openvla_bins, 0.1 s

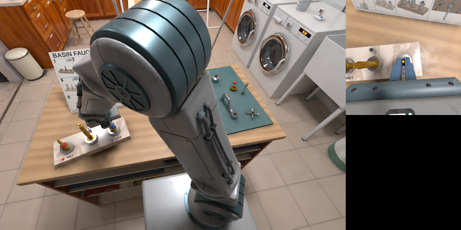R -270 20 668, -20 18 96, 90 -34 26, 7. Base. Camera 682, 0 -59 -80

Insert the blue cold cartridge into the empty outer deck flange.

128 129 130 128 128 128 0 128 128 128
